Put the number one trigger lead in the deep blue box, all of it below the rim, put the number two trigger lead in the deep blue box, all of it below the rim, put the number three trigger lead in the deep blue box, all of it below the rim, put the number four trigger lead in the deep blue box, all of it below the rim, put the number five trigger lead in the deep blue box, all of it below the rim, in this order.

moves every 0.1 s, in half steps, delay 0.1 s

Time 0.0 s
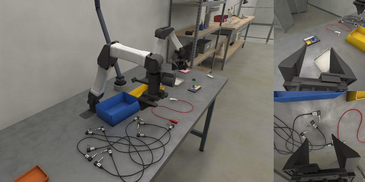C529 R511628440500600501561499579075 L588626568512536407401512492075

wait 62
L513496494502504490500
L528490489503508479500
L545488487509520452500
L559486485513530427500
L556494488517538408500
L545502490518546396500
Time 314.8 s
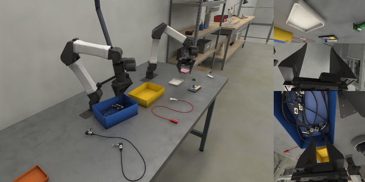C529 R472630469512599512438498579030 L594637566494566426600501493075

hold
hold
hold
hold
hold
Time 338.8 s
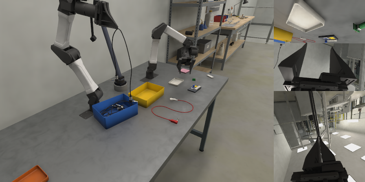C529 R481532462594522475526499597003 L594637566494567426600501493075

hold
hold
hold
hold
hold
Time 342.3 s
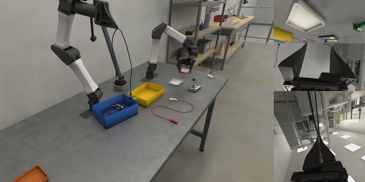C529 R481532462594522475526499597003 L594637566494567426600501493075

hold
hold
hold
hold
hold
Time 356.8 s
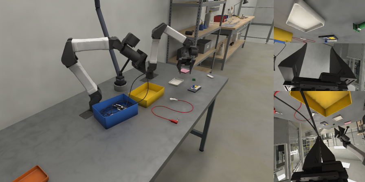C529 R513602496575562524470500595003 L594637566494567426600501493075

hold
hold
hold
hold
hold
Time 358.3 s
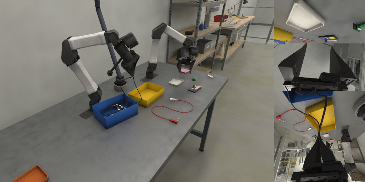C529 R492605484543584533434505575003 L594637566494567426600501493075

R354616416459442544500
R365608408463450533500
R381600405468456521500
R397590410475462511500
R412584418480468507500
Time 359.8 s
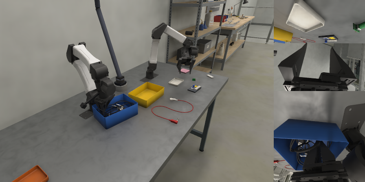C529 R451647451509599513418500558003 L594637566494567426600501493075

R501506492
hold
hold
hold
hold
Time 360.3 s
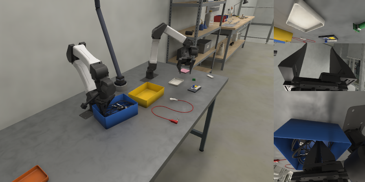C529 R451647450510599512418502557003 L594637566494567426600501493075

hold
hold
hold
hold
hold
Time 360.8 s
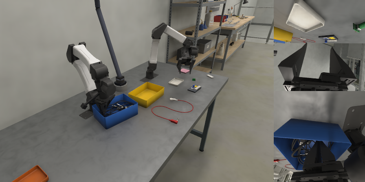C529 R451647450510599512418502557003 L594637566494567426600501493075

hold
hold
hold
hold
hold
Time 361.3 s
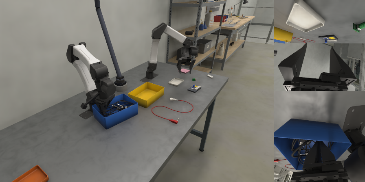C529 R451647450510599512418502557003 L594637566494567426600501493075

hold
hold
hold
hold
hold
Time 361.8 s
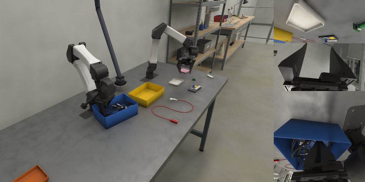C529 R451647450510599512418502557003 L594637566494567426600501493075

hold
hold
hold
hold
hold
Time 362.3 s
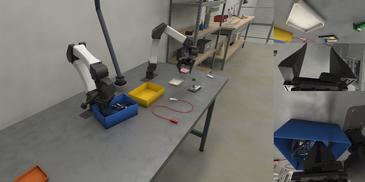C529 R451647450510599512418502557003 L594637566494567426600501493075

hold
hold
hold
hold
hold
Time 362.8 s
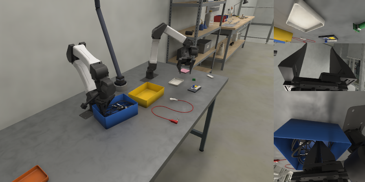C529 R451647450510599512418502557003 L594637566494567426600501493075

hold
hold
hold
hold
hold
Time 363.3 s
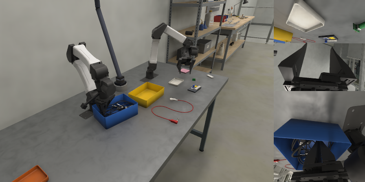C529 R451647450510599512418502557003 L594637566494567426600501493075

hold
hold
hold
hold
hold
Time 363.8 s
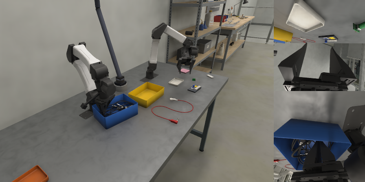C529 R451647450510599512418502557003 L594637566494567426600501493075

hold
hold
hold
hold
hold
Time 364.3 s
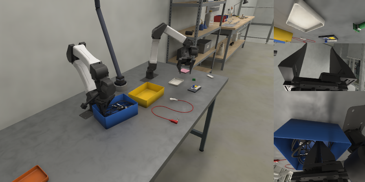C529 R451647450510599512418502557003 L594637566494567426600501493075

hold
hold
hold
hold
hold
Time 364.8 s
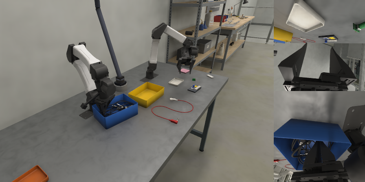C529 R451647450510599512418502557003 L594637566494567426600501493075

hold
hold
hold
hold
hold
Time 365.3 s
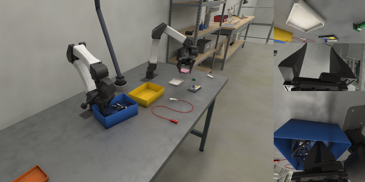C529 R451647450510599512418502557003 L594637566494567426600501493075

hold
hold
hold
hold
hold
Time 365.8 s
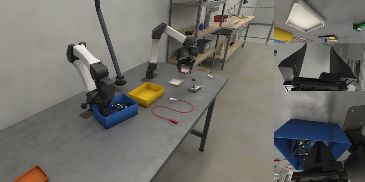C529 R451647450510599512418502557003 L594637566494567426600501493075

hold
hold
hold
hold
hold
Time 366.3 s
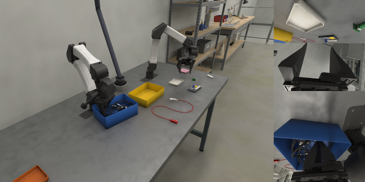C529 R451647450510599512418502557003 L594637566494567426600501493075

hold
hold
hold
hold
hold
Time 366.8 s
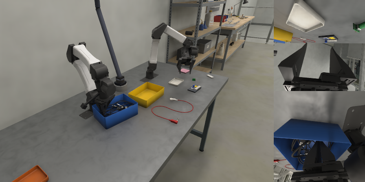C529 R451647450510599512418502557003 L594637566494567426600501493075

hold
hold
hold
hold
hold
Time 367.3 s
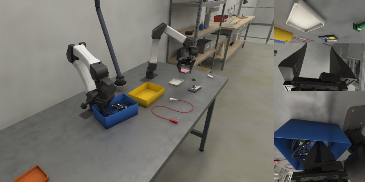C529 R451647450510599512418502557003 L594637566494567426600501493075

hold
hold
R497506497499498501520
hold
hold
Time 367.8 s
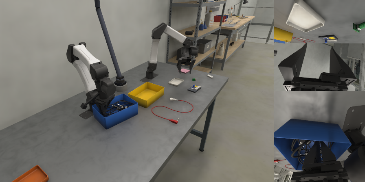C529 R451647450510599511418502557023 L594637566494567426600501493075

hold
R497500500500498503509
R500490506501496501500
R505472512503494500520
R512450519504492499500
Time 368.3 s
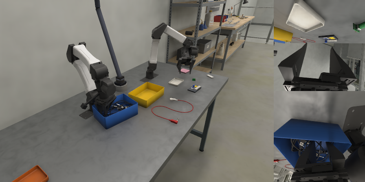C529 R451647450510599512417502556042 L594637566494567426600501493075

R512430529507492502520
R518416529504498499500
R515406529502510493503
R520394520490524480500
R519394510483534469500
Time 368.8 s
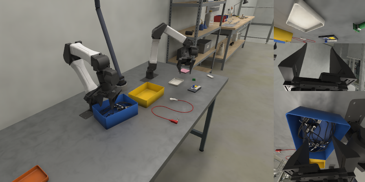C529 R457634452515598510415507552074 L594637566494567426600501493075

R515410505485534471500
R505436503491532478500
hold
R494482502
R494490502
